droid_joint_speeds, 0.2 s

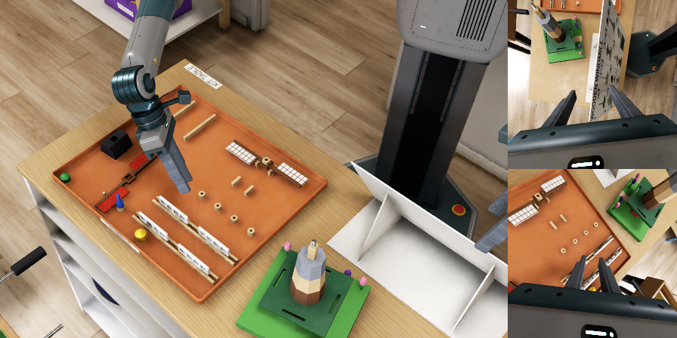R joints 92 63 -104 77 -62 68 73, 652 -458 951, 10 41 -91, 91 34 25, 30. L joints 96 36 -80 87 -77 95 137, 660 167 1131, -2 -22 -98, -99 12 0, 80. Torso joints 741. Base. Camera 1408 9 2042, -60 -24 -77, -38 93 1

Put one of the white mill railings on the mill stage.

[-0.13, 0.07, -0.11, -0.23, 0.30, -0.19, 0.89, 0.76, 0.00, 0.00, 0.00, 0.00, 0.00, 0.00, 0.00, 0.37, 0.003, 0.000, 0.000, 0.00]
